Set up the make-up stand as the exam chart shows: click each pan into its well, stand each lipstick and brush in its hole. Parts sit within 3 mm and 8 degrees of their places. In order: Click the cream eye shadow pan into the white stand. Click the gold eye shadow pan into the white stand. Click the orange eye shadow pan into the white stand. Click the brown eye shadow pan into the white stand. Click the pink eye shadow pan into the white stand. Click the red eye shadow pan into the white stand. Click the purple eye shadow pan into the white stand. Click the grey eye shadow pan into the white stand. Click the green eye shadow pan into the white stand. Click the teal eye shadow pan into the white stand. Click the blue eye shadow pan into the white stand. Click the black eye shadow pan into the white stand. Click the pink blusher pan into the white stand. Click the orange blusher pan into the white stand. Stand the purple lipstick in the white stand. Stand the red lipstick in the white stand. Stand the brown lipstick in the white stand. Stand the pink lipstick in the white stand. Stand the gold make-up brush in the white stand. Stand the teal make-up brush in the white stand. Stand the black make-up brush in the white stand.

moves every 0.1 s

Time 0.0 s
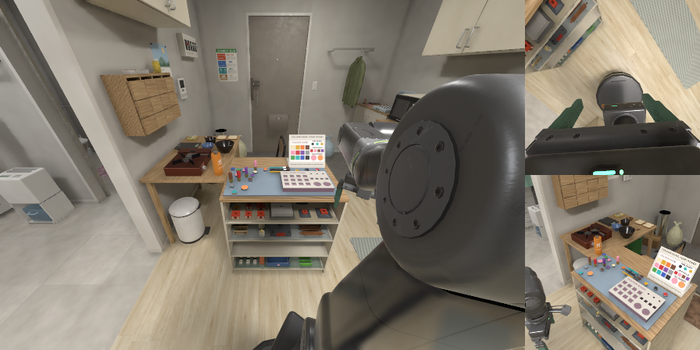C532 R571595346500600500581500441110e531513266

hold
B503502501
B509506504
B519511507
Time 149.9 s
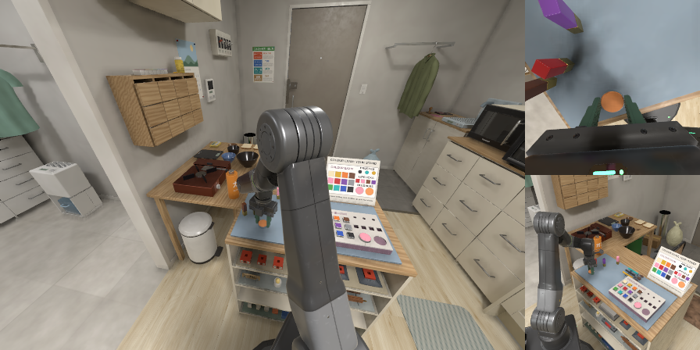C532 R502649386499600500589500454042e514526319

R549484490500506499500
R554490489500507499500
R555493489500507499500
R556495490500507500500
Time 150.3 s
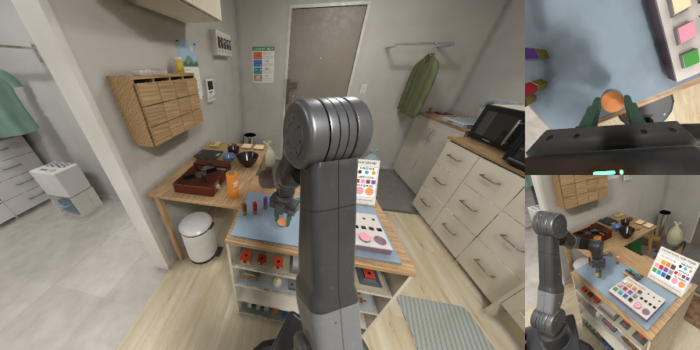C532 R525642382500600500584500445042e524521313

R556497490500507500500
R556497489500507499500
R556497489500507499500
R556497489500507499500
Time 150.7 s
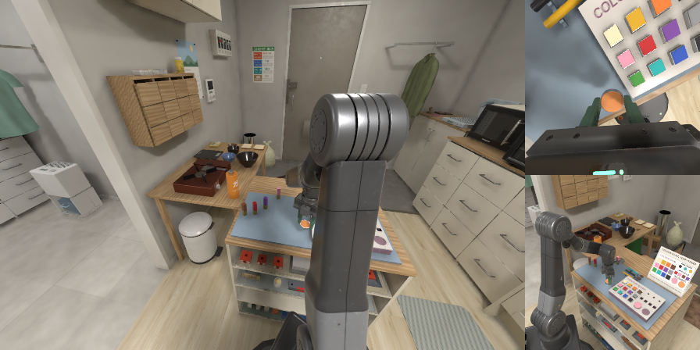C532 R546641378499600500578501438042e533520311

R555497489500507499500
R555497489500508499500
R556497490500508499500
R556497490500507499500
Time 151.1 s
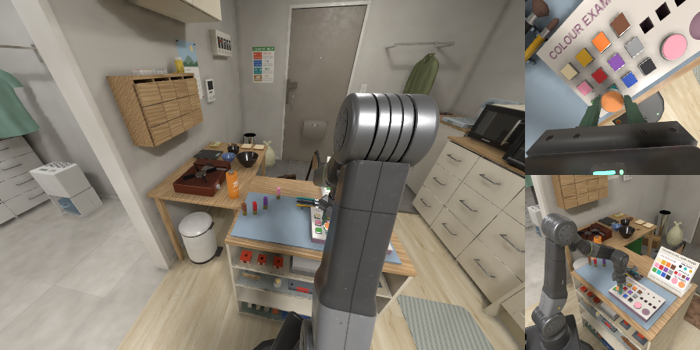C532 R572640373500600500570501428042e542520310

R556497489500507500500
R556498489500507500500
R556499490499507499500
R555499490499507499500
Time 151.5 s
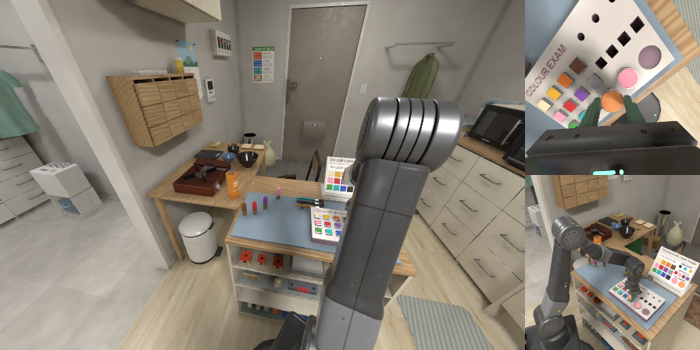C532 R596639368499600500562501421042e552522312

R554501490500507499500
R547505490500505499500
R538508492500503499500
R523510496500502499500
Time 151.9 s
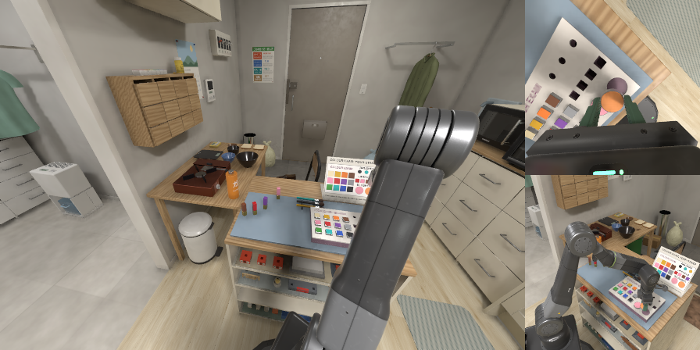C532 R616641364500600500556500417042e562526315

R509510498
R501506499
hold
hold
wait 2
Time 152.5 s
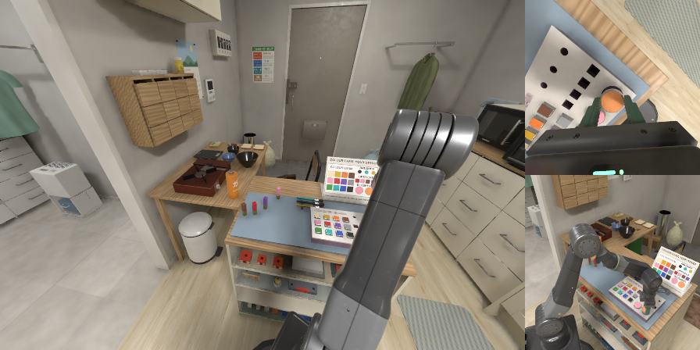C532 R619644364500600500555500416042e564527316

hold
R500499500
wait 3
R499503499
R499507499500500501500
R499508499
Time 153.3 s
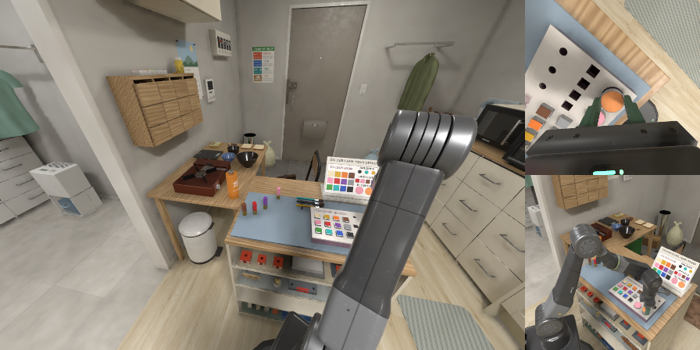C532 R619646364500600500555500416042e565528317

R499508499
R499508499
R500507500
R500508500
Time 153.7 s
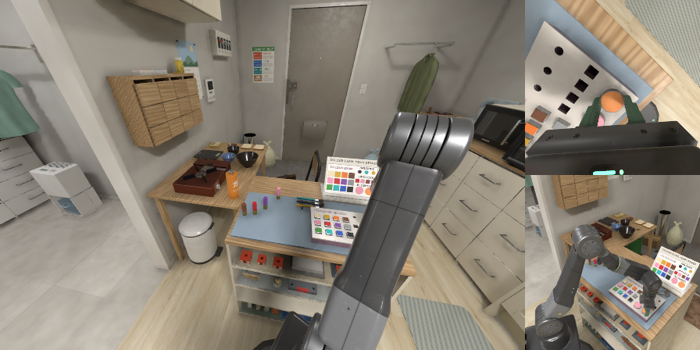C532 R619648364499600500555500416042e566529319

R500510500
R499510500
hold
hold
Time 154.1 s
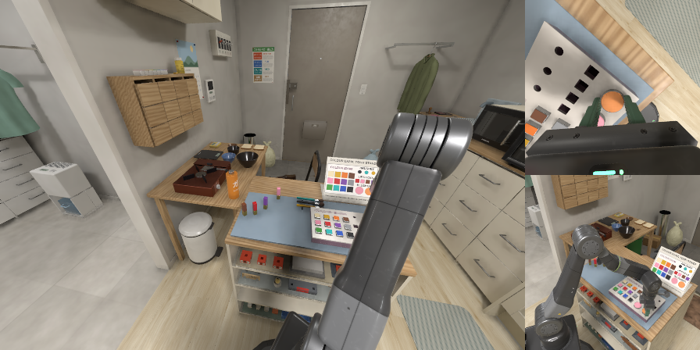C532 R619649364500600500555500416042e567529319

R499503499
R499497499
R499496499
hold
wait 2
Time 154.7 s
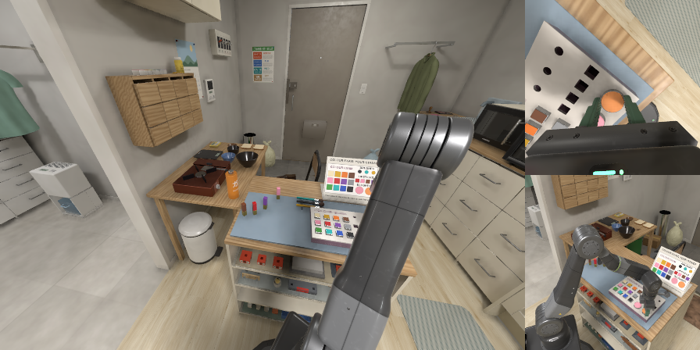C532 R618649364499600500555500416042e566529318

hold
hold
R499497499
hold
hold
R499498499500500500510
R499498500500500500507
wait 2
